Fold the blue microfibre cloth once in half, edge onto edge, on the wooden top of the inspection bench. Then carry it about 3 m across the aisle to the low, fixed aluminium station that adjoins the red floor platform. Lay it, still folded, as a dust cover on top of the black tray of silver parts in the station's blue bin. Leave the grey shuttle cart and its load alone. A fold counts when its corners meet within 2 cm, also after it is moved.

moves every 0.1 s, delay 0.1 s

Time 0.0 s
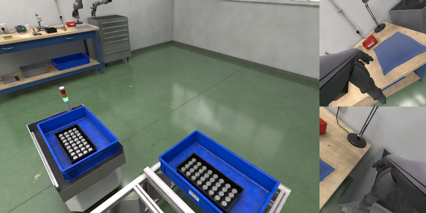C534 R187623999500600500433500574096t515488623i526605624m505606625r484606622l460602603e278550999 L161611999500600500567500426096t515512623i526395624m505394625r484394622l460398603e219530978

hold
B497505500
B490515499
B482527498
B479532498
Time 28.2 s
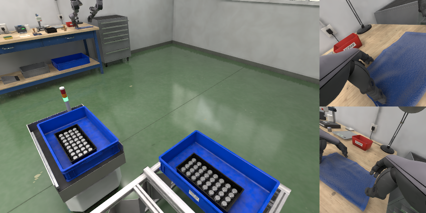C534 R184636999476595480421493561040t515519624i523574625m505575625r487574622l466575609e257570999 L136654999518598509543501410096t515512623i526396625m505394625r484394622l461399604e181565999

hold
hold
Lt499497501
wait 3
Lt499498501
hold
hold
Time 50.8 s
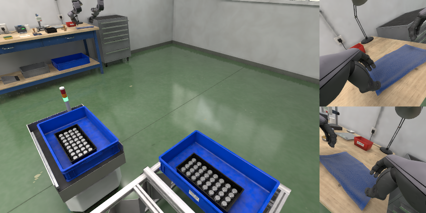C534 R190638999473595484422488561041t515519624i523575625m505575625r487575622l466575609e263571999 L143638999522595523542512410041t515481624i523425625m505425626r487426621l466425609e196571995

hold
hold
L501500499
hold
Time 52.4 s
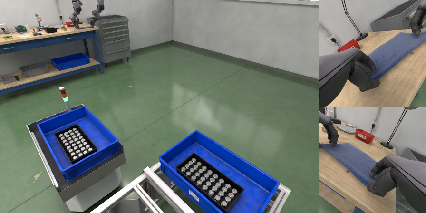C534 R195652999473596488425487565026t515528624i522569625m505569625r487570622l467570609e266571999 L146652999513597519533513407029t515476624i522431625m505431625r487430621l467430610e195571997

R499502501 L500502500
R500502500 L500503500
R500502500t500502500i500497500m500498500r500498500l500498500 L500503500t500499500i500501500m500502500r500501500l500502500
R500502500t500506500i499494500m500494500r500495500l501495500 Lt500496500i500504500m500505500r500504500l501505500
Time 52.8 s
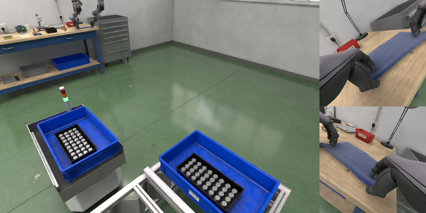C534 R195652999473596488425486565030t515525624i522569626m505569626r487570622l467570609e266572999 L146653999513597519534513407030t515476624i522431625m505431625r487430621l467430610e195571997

Ri499494500
Rt500505500i499493500m500494500r500495500l501495500 L500502500t500496500i500505500m500505500r500505500l501505500
R500501500t500504500i499493500m500494500r500495500l501495500 L500503499t500496500i500505500m500505500r500505500l501505500
R500503500t500505500i499493500m500494500r500495500l501495500 L500503499i500505500m500505500l501506500
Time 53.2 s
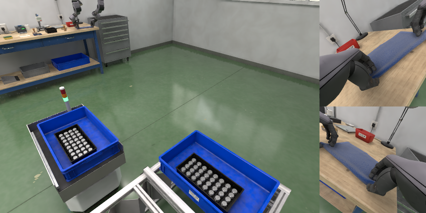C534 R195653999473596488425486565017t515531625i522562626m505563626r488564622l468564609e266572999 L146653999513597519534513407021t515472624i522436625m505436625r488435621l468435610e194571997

R501503500t500505500i499493500m500494500r501494500l501495500 L501503499t500497500i500505500m500505500r500505500l501506500
R501503499t500505500i499493499m500493499r501494500l501495500 Lt500496500i500505500m500506500r500505500l501506500
Rt500505500i499493499m500493499r501494500l501495500 L501503499i500505500m500506500r500505500l501506500
Rt500506500i499493499m500493499r501494499l501495500 L501503498t500496500i500505500m500506500r500505500l501506500
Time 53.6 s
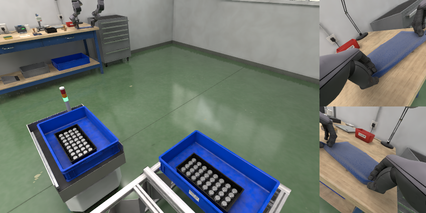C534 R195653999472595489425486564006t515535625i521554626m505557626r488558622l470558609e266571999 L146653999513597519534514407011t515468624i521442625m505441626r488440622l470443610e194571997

Rt500507499i499494499m500495499r501494499l501495500 Lt500496500i499505500m500502499r500505500l501506500
Rt500505499i500496499m500497499r501493499l501494500 Lt500495500i499506500r500505500l501506500
Rt501515495i499491497m500494497r501492500l501494500 Lt500495500i499506499r501506500
Rt502523491i499487495m500491496 Lt499494500i499507499r501506499
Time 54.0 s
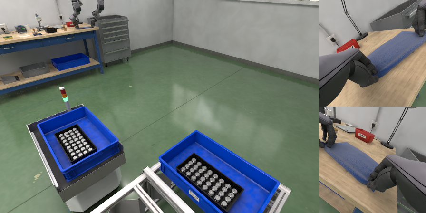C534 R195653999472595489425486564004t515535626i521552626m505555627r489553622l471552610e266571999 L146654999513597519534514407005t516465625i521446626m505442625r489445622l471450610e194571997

Rt503529488i499484493m500490495 Lt500493499r501507499
Rr500494497 Lt500493498i500505499r500503499
Rm500491496 Lt501484495i499510497m500504499r500503499
Lt502476490i499515494m500507497r500504498
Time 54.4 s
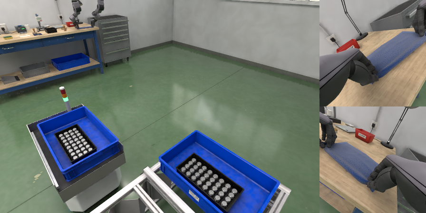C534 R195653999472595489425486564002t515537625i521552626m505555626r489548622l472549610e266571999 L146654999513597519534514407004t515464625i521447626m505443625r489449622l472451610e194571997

Rr500498499 Lt503473489i499516493
hold
Lm500505498
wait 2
R502501499t502523491i499488495m500494497r500501500l500502500
Rt501506497i500502500m500505499r499508501l497513501
